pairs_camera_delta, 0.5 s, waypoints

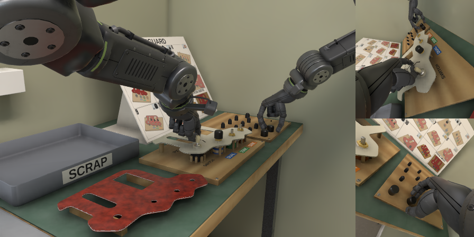R 268 24 918, 0 96 27, -73 -19 66, 30, tips 12 18 105, 20 61 105, 5 60 105, -8 34 54, -18 33 49. L 15 61 697, -11 93 36, -35 30 -89, 0, tips 27 -65 80, 24 -101 98, 5 -33 54, -8 -32 50, -19 -32 46. Base. Camera 273, 1 -96 -26

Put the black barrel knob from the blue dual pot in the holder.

R: position x=-1 y=-9 z=-1 rotation rx=-0.1 ry=+0.0 rz=+0.0 grip=+3 thumb thumb_x=+0 thumb_y=+0 thumb_z=+0 index index_x=+0 index_y=+1 index_z=+0 middle middle_x=+0 middle_y=+2 middle_z=+0 ring ring_x=+0 ring_y=+0 ring_z=+1 little little_x=+0 little_y=+0 little_z=+1 | L: position x=-1 y=+12 z=+1 rotation rx=-3.0 ry=-0.4 rz=+1.5 grip=+1 thumb thumb_x=+0 thumb_y=-1 thumb_z=-1 index index_x=+0 index_y=+34 index_z=+8 middle middle_x=+0 middle_y=+0 middle_z=+0 ring ring_x=+0 ring_y=+0 ring_z=+0 little little_x=+0 little_y=+0 little_z=+0 | base forward=+0 left=+0 turn_left=+0.0
